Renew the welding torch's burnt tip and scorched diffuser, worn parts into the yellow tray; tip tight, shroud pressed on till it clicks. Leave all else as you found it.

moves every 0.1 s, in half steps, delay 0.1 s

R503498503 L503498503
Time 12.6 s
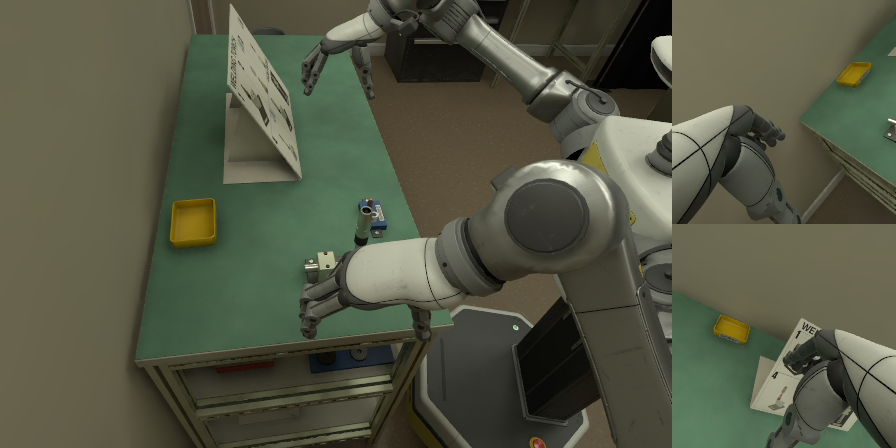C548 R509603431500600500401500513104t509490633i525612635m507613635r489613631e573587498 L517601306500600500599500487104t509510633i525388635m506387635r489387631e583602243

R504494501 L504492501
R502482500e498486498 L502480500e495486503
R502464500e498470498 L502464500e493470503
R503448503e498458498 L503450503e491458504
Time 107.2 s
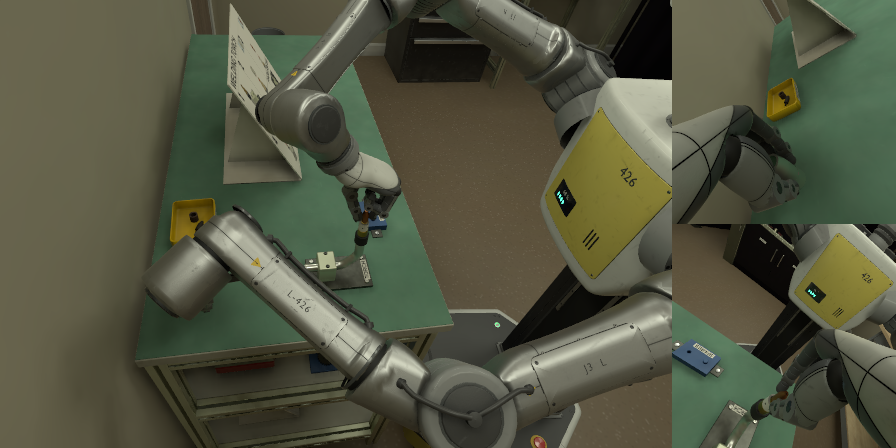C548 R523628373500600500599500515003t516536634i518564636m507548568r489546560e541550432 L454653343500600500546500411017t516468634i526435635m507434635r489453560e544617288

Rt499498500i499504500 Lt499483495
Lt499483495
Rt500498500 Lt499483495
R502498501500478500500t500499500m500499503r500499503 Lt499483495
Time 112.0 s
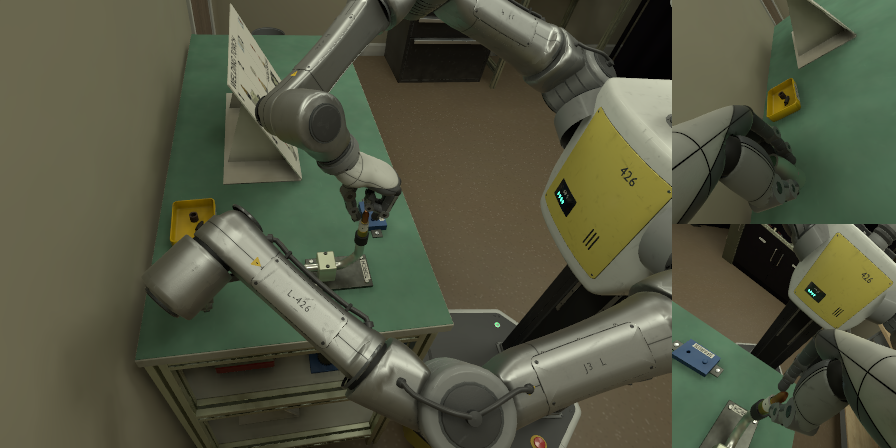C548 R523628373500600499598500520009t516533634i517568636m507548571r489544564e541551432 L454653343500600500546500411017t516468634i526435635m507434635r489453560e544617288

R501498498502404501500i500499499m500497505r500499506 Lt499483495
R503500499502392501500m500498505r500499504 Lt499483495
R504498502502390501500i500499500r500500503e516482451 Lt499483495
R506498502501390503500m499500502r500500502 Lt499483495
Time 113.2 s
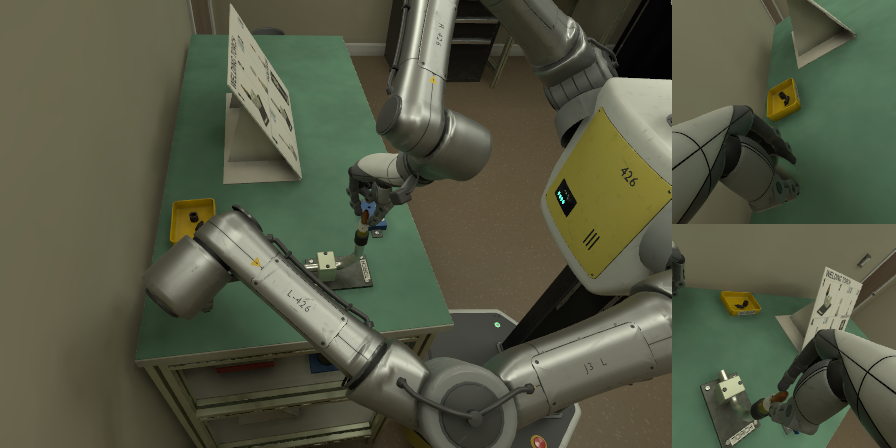C548 R522628373500600500426500567007t516534634i517567636m507547580r489543571e550536428 L454653343500600500546500411017t516468634i526435635m507434635r489453560e544617289

R503498503500392500500t500502500i500496500e505500597 Lt499483495
R499498502500392500500t500504500i500495500 Lt499483495
R499498502499414502500i500494500 Lt499483495
R500498504497456501500t501503501i501494500 Lt499483495
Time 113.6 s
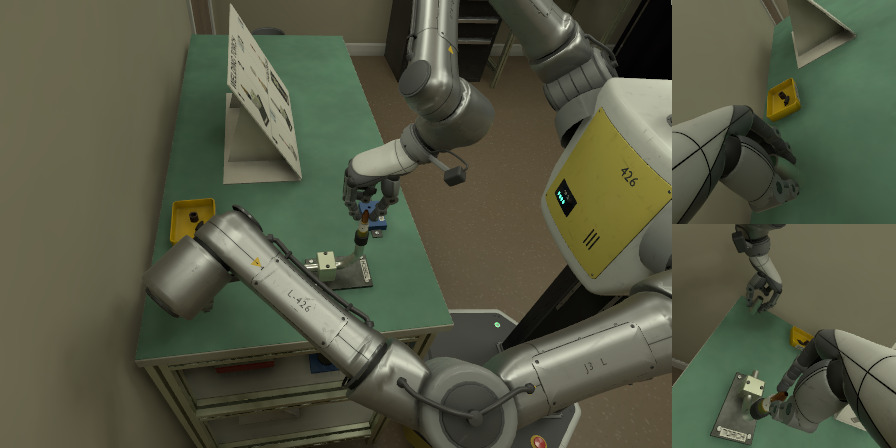C548 R522628373500600501400500492002t516536634i517563636m507547580r489543571e552535451 L454653343500600500546500411017t516468634i526435635m507434635r489453560e544617289

Rt500499500i501494500 Lt499483495
Rt500504499i501495498 Lt499483495
R504500500500526500500t501509497i501492496m500500497r500500498 Lt499483495
R509500499500574500500t502513496i502489495r500500497e496486418 Lt499483495
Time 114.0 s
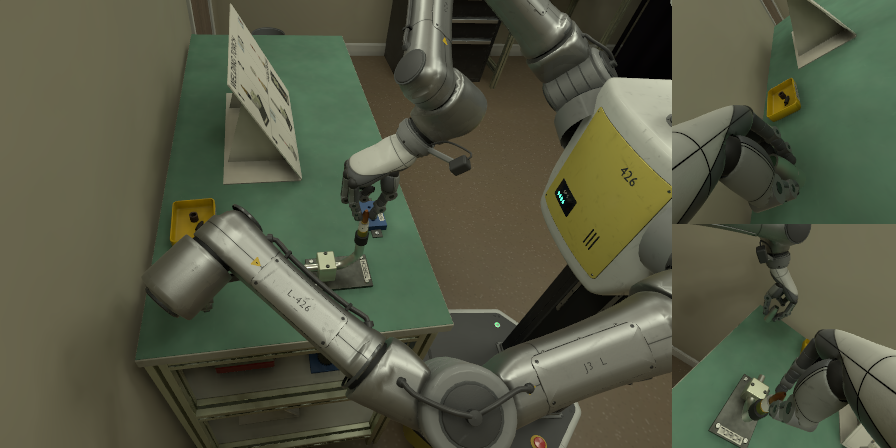C548 R522628373500600500400500493001t516536634i517561636m507547579r489543571e552536451 L454653343500600500546500411017t516468634i526435635m507434635r489453560e544617289

R508498497500610500500t501512496m500500496r500500497e496486386 Lt499483495
R506498496502622501500t501511497i502488496m500500497r500500497 Lt499483495
R503498497502624501500t501510497m500500497r500500497 Lt499483495
R503498499502624501500t501510497m500500497r500500497 Lt499483495
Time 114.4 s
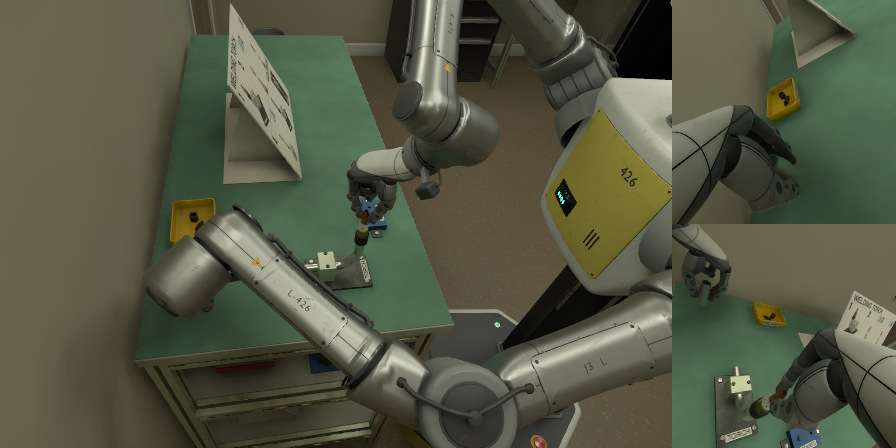C548 R523628373500600499420501560000t517538634i517561636m507547575r489543567e551534435 L454653343500600500546500411017t516468634i526435635m507434635r489453560e544617289

R501498498502624501500e483538428 Lt499483495
R501498498500624500500t501510497m500500497r500501497 Lt499483495
R499498497500624500500t501511497m500500497r500501497 Lt499483495
R498498499501624498500e471552486 Lt499483495
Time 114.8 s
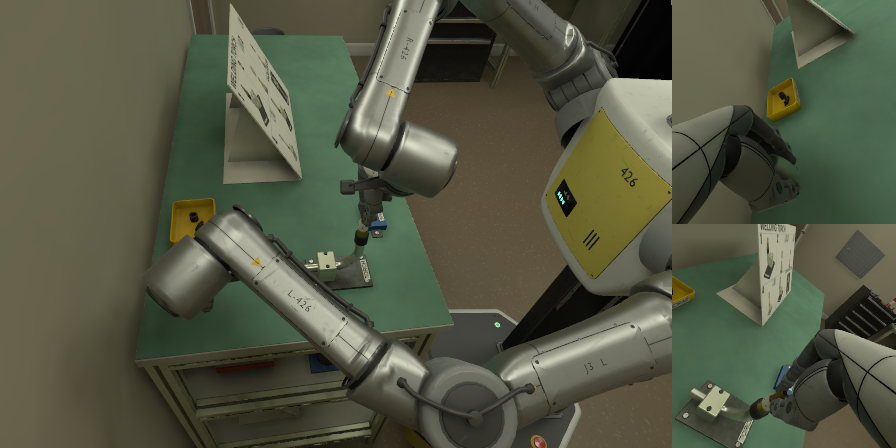C548 R523628373499600499496501600000t517538634i517561636m507547572r489544563e548541421 L454653343500600500546500411017t516468634i526435635m507434635r489453560e544617289

R498498499500624500500t501510497m500500497r500501498 Lt499483495
R497498501500624500500 Lt499483495
R500498504498624499500t500509497m500501498r500501499e476534546 Lt499483495
R502498505498624499500 Lt499483495
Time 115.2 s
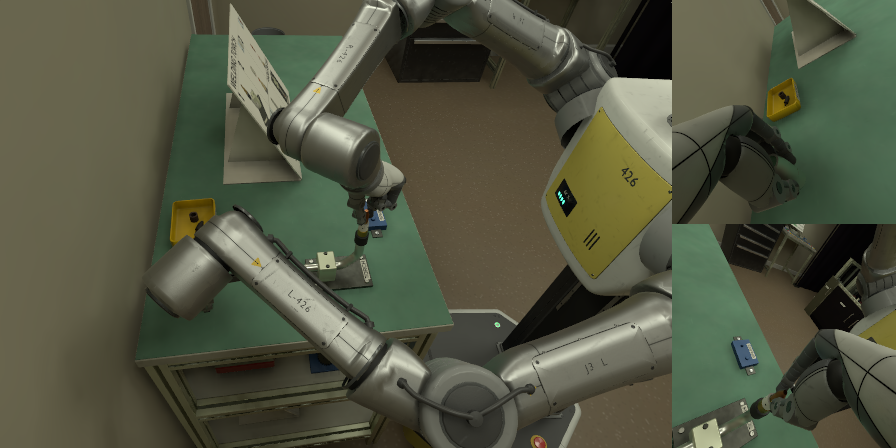C548 R523628372500600500582500557000t517539634i517562636m507548569r489545561e542551424 L454653343500600500546500411017t516468634i526435635m507434635r489453560e544617289

R502498505498600499500t500505499i501493498 Lt499483495
R502498505498554499500t500501500i500501500m500499501 Lt499483495
R502498505498518499500t500501500 L504496502t499483495
R503498503t500500499i500501500 Lt499483495
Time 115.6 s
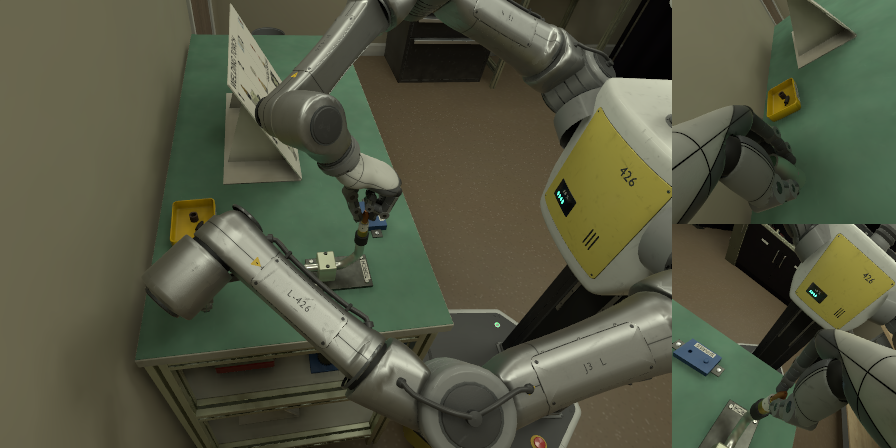C548 R523628373500600500599500514002t516537635i517563636m507547569r489546561e541551433 L454653343500600500546500411017t516468634i526435635m507434635r489453560e544617288

Ri500501500 Lt499483495
Rt500500499i500502500 Lt499483495
Rt499497500i499504500 Lt499483495
Lt499483495
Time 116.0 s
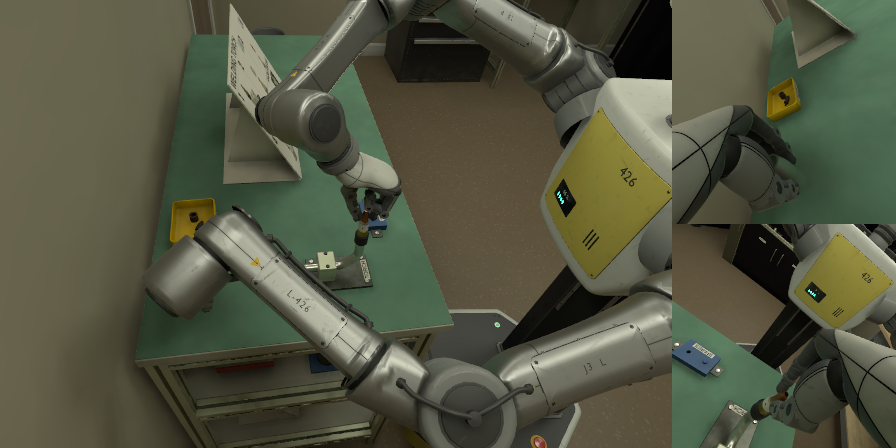C548 R523628373500600500599500514005t516535634i517565636m507547569r489546561e541552433 L454653343500600500546500411017t516468634i526435635m507434635r489453560e544617288

Lt499483495
R502498501500476500500i500502500m500500502r500498505 Lt499483495
R500498500500436500500t500501500m500499508r500498507 Lt499483495
R499498497502404501500i500500499r500498507e506498433 Lt499483495
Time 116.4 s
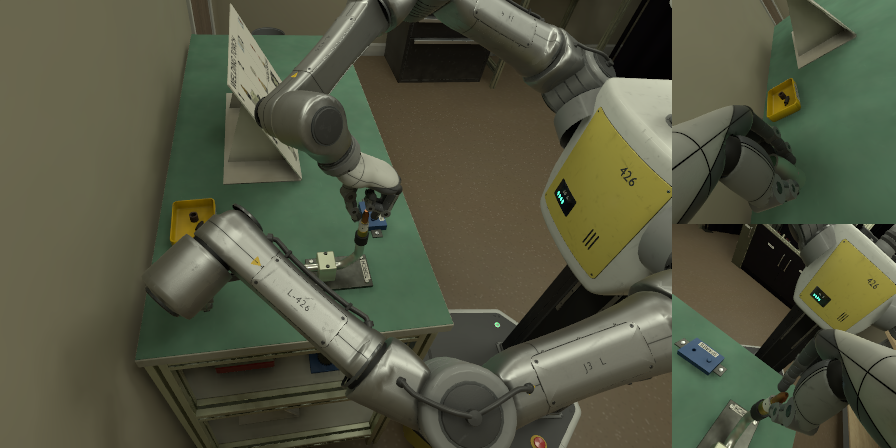C548 R523628373500600499597500526008t516533634i517568636m507547571r489544564e541552432 L454653343500600500546500411017t516468634i526435635m507434635r489453560e544617288

R501498498501392503500m500500504r500500505 Lt499483495
R504496500501390503500i500499500m500500502r500500503 Lt499483495
R506498502502390501500m500500502r500500502e522474464 Lt499483495
R503498503502390501500m500500502 Lt499483495
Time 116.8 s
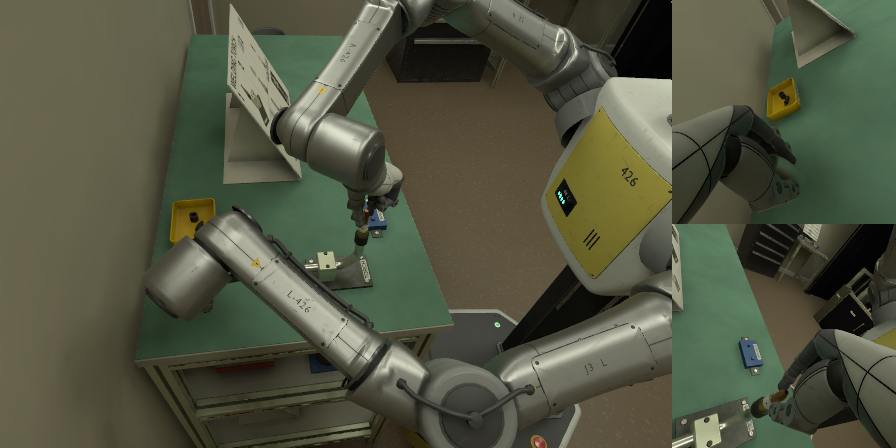C548 R522628373500600499543501590006t516534634i517568636m507546578r489543570e544547420 L454653343500600500546500411017t516468634i526435635m507434635r489453560e544617288

R504498502502390501500m500501502r500500501 Lt499483495
R504496502501390503500e520460509 Lt499483495
R503496503501392503500 Lt499483495
R503496503501392503500m500500501 Lt499483495
